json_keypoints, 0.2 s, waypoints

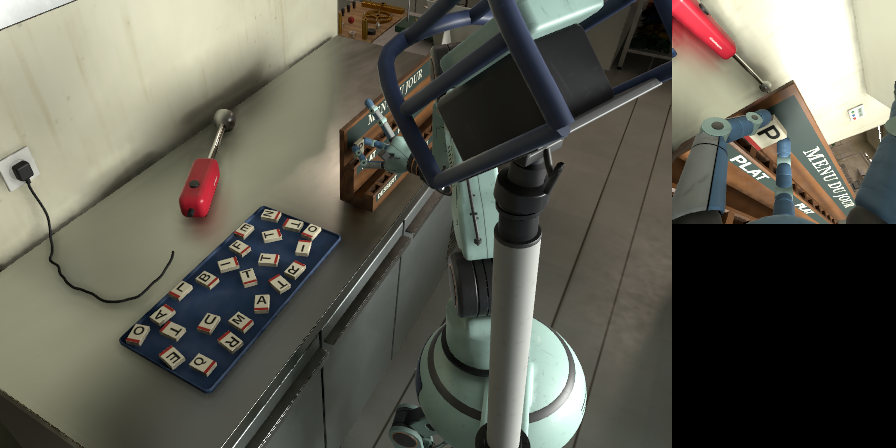R 315 -441 192, 94 -35 -1, -30 -81 50, 93, tips 0 -25 146, 98 57 127, -22 12 147. Base. Camera 24 723 971, 22 -72 -66, -96 -29 -1
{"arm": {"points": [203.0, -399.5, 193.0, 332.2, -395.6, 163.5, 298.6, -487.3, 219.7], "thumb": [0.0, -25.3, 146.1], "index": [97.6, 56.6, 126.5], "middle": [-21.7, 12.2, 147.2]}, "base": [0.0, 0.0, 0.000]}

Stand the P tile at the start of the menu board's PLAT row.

{"arm": {"points": [208.7, -402.9, 189.1, 335.7, -404.9, 163.4, 306.6, -484.7, 212.2], "thumb": [0.0, -18.4, 143.1], "index": [97.4, 56.2, 126.0], "middle": [-14.9, 3.6, 143.6]}, "base": [0.3, 0.3, 0.000]}
